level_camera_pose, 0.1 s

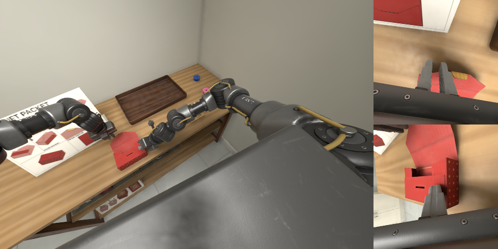R -249 632 274, -72 69 -5, 54 60 59, 0. L -435 632 341, -12 98 18, 83 0 56, 14. Base. Camera 695, 0 83 56, 100 0 0
R438658318428569495554560559000 L391658335488598518583500556014 B500500500

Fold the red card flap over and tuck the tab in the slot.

R438659319428569495554560559000 L392656334488598518583500556015
